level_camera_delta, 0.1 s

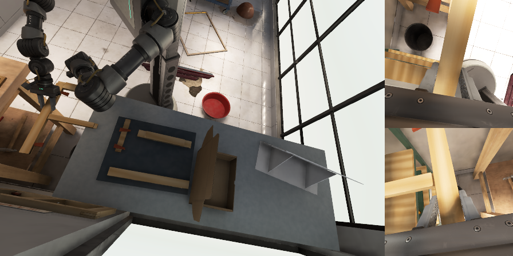R -560 934 456, -8 80 -59, -99 0 13, 40. L -388 931 580, -30 95 5, 15 -1 99, 39. Base. Camera 1803, 20 90 39, 98 -21 0

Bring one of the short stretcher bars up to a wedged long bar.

R501500500500501500460 L500500501500500500515 B500500500
